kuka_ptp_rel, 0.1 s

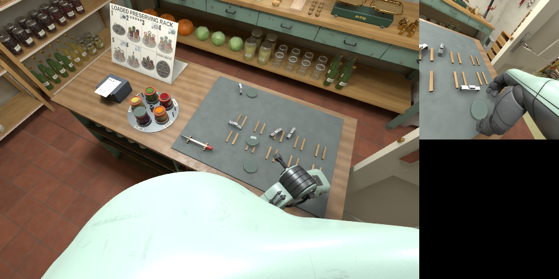R joints 71 -6 131 -11 -90 16, 198 -403 74, 1 0 -100, 0 -100 0, 72, tips 19 11 149, 31 102 150, 8 102 150, -13 49 79. Torso joints 653. Head -17 60. Camera 93 -20 796, 48 -14 -87, -29 -96 0

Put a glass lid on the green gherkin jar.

PTP_REL {A1 0.16, A2 0.05, A3 -0.22, A4 0.10, A5 0.18, A6 -0.09}
GRIP(72.2)
